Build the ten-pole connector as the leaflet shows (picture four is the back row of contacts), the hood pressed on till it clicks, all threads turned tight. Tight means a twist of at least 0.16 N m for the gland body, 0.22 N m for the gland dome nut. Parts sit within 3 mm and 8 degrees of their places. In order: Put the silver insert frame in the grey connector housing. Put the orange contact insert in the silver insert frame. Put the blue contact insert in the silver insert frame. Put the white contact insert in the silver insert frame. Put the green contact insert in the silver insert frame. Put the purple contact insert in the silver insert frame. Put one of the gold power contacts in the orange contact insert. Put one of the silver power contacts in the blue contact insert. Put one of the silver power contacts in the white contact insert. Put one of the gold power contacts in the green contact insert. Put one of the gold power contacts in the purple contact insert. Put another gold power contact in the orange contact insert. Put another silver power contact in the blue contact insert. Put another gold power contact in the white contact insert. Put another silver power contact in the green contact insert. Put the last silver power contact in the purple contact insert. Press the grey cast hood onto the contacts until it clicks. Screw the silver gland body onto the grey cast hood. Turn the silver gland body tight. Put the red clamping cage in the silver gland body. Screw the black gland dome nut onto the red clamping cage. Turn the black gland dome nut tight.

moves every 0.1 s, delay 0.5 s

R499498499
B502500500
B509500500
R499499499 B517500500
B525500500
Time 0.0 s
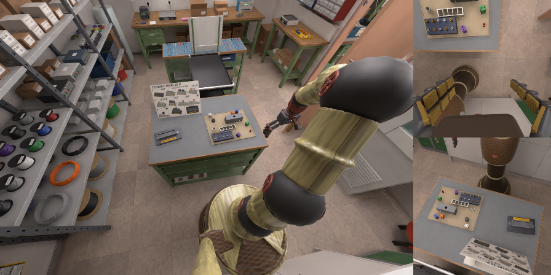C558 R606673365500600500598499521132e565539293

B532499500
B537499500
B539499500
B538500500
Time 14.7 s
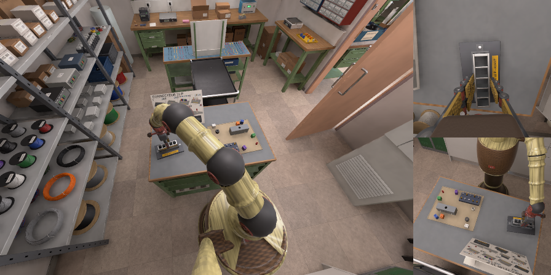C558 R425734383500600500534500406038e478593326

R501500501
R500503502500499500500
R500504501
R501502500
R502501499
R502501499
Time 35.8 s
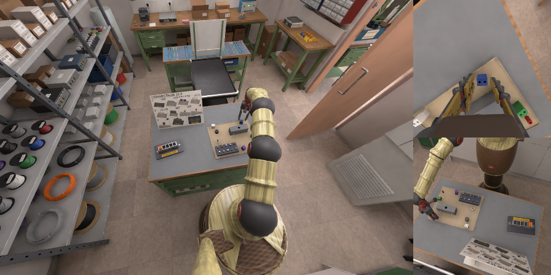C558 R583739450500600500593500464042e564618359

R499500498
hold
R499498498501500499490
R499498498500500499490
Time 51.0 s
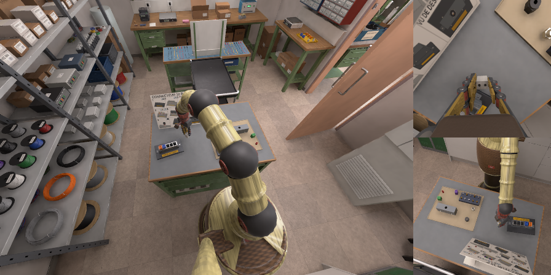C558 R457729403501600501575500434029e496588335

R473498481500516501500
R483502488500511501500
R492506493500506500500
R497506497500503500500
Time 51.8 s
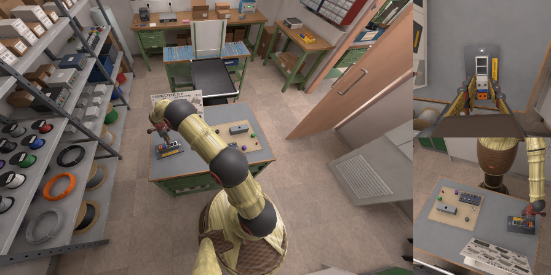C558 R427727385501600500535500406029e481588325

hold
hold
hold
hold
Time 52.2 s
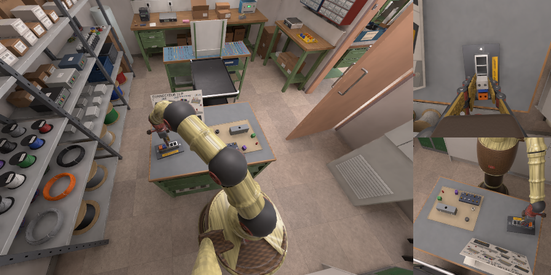C558 R426729384500600500534500406029e480590325

hold
hold
R502498499
hold
R502498499
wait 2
R502500499
R502502499
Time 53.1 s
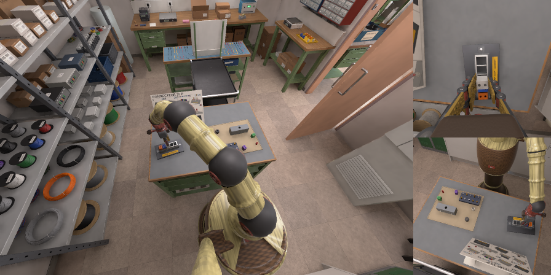C558 R426729384500600500534500406029e480590325

R502503499
R501502499
R501502499
R501502499
R501501499
hold
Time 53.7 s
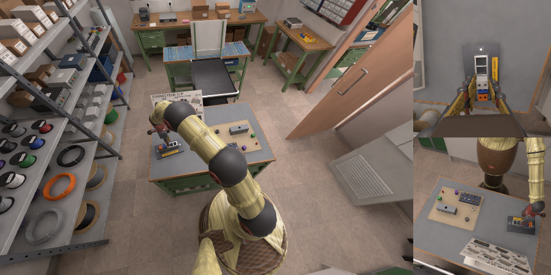C558 R426730384500600500534500406029e480590326

hold
hold
R502504499
R502510499
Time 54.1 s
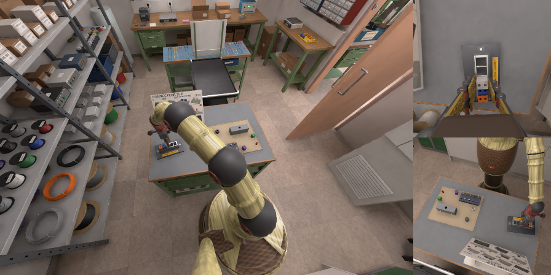C558 R426731384500600500534500406029e479591326

R502513499
R501509499500500500510
R501504499501500500509
hold
hold
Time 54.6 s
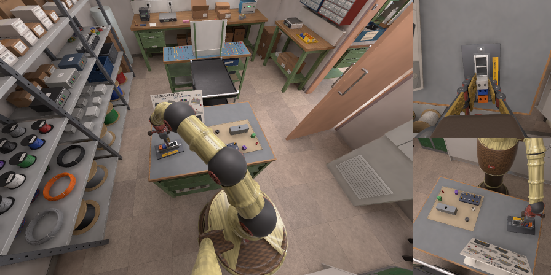C558 R426732384500600500534500406029e479592326

hold
hold
hold
hold
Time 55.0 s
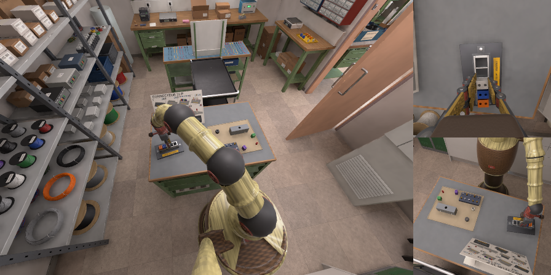C558 R426736384500600500534500406029e478595327

R502492499
R502486499500501500500
R507481500500502500500
R515482501500505500504
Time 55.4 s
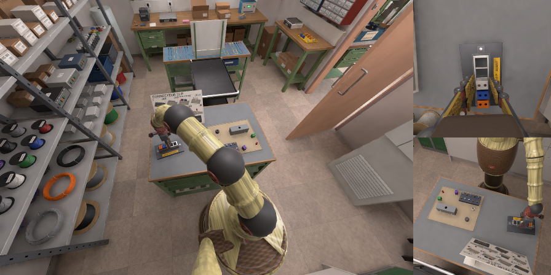C558 R426737384500600500534500406038e478595327

R531488504500509500500
R545495507500513500500
R560499509499515500500
R566499509499516500500
R569499510500516500500
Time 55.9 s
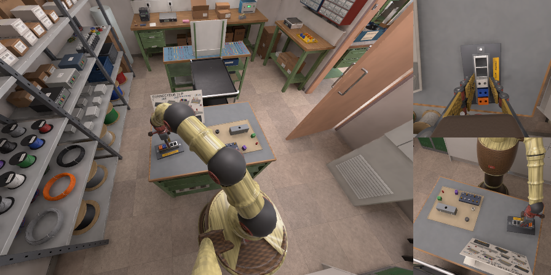C558 R427733384500600501533500405038e480592326

R569500509500515500500
R569499509500515499500
R569499509500515499500
R569499510501515499500
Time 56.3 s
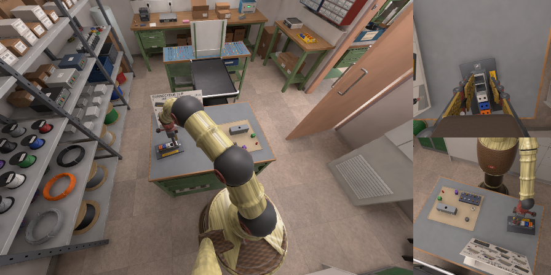C558 R443731387500600500517500401042e489586328

R570500510500515499500
R570499510500516499500
R569499510500516499500
R569499510500515499500
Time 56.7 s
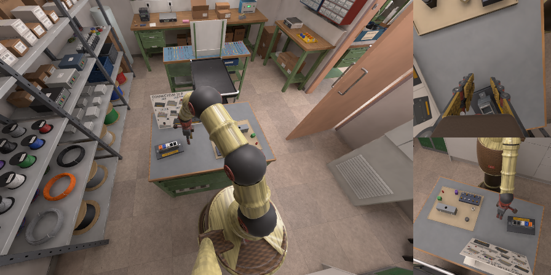C558 R471731391499600500495500400042e503580332

R569500510500515499500
R569500511500516499500
R569500510501516499500
R570499511501515499500
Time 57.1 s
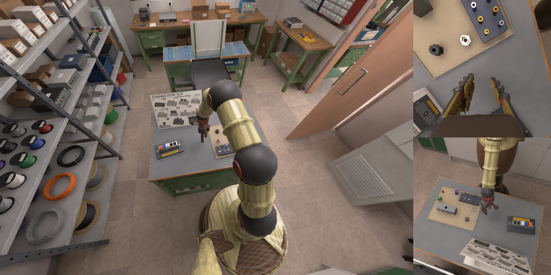C558 R499731395499600500473500404042e518577335

R570499510500515499500
R569499511500515499500
R568500511500515499500
R568500511500516499500
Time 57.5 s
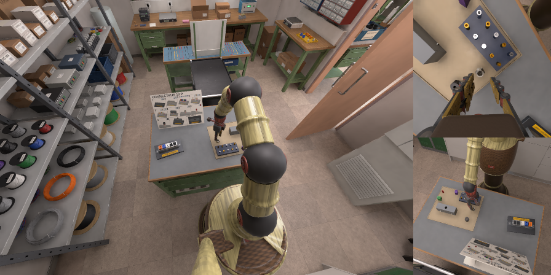C558 R530732399499600499450499414042e538577339

R568499511500516498500
R565499510500515498500
R560499509501515499500
R551501508501514499500
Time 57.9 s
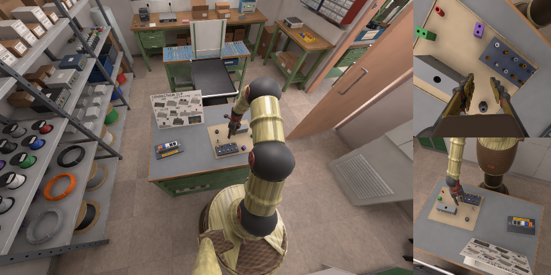C558 R554732403499600500434499425042e550579340

R541503506501513499500
R528506504500510499500
R519507503500507499500
R509506501
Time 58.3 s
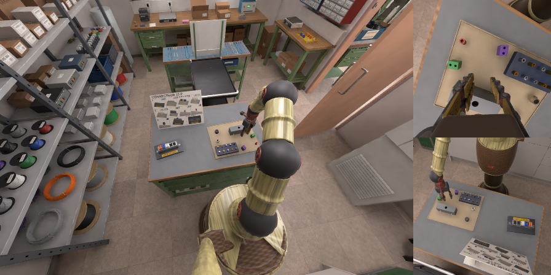C558 R585733407499600499418499443042e569584341

R503503499
hold
R499499498
hold
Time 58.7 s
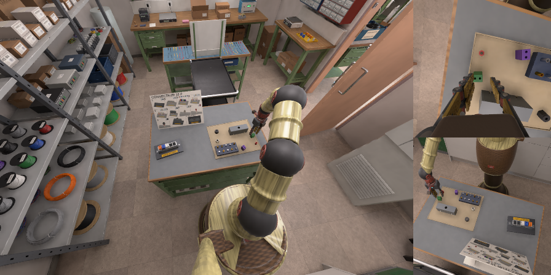C558 R599735409499600500410499457042e575589342

hold
hold
hold
hold
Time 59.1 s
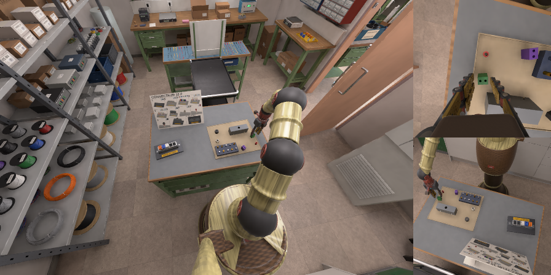C558 R602737409500600500409499459042e576591342

R498498499
R497498499
Re499500506
R498498498
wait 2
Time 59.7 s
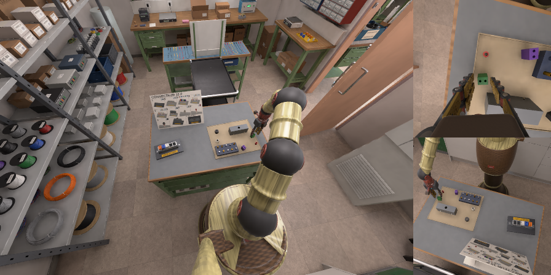C558 R602737410500600500409500459042e576591342

hold
hold
hold
R501502498
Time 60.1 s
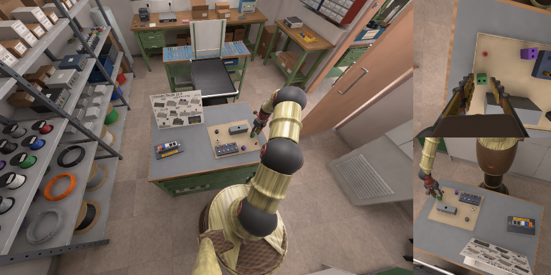C558 R601738409500600500409500459042e576590343

R501505497
R501507497
R500507499500501499480
R499507499
R499507498
R499503498
hold
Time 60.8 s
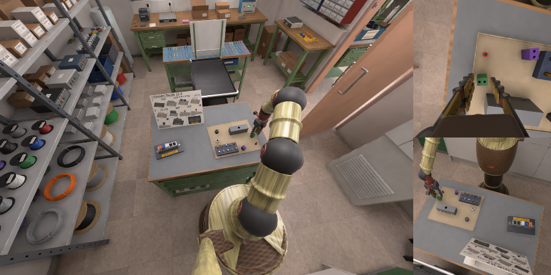C558 R602739409500600500409500459042e577592343

hold
R500498499501500500490
R500498499501500500490
R499498499500500500490
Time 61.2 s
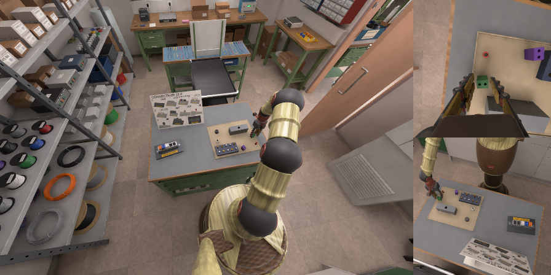C558 R602742409500600499408500460039e577594344

hold
hold
hold
R499492499
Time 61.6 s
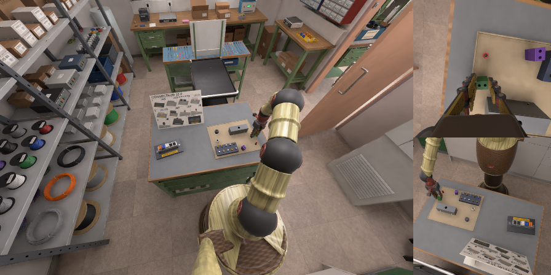C558 R602743409500600500408500460030e577594344

R495485498500498500500
R484480497500494500500
R470481494500490500500
R453485492500487500500
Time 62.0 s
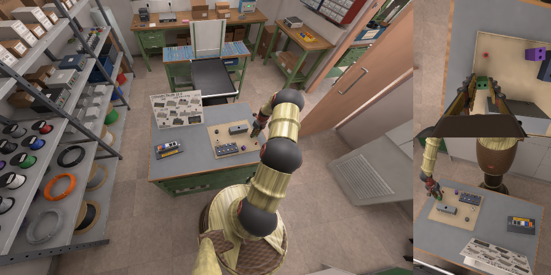C558 R602743409500600500408500460029e577594344

R441490490500485500500
R433494488499484500500
R432494489500483501500
R431494489500484501500
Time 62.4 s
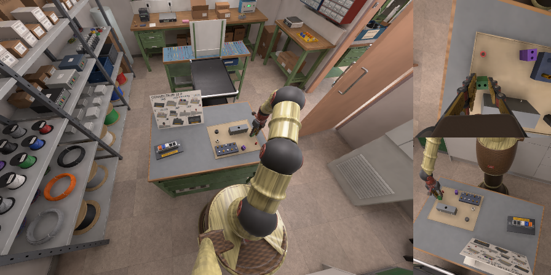C558 R595737408500600500412500453029e572588343

R432493489500484501500
R431493489499484501500
R431494488499484501500
R431494488500484501500
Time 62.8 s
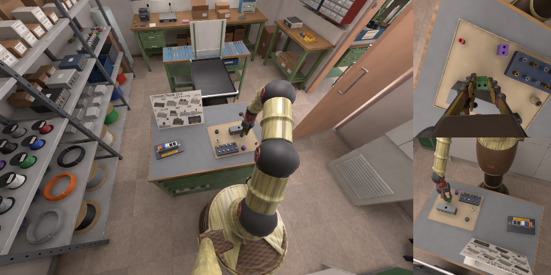C558 R570734405501600500424501434029e559582341

R431494489500484501500
R431494490500484501500
R431494490499484501500
R432493490500484502500
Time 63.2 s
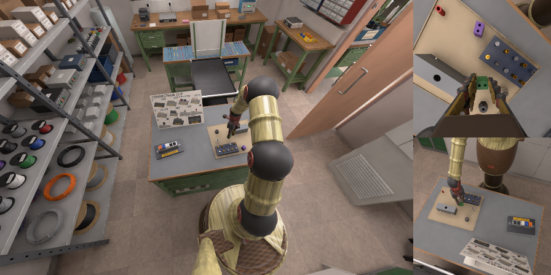C558 R546732402501600500439501421029e547578340

R432493489500484502500
R432493489500484501500
R432494490499484501500
R432494491499484501500
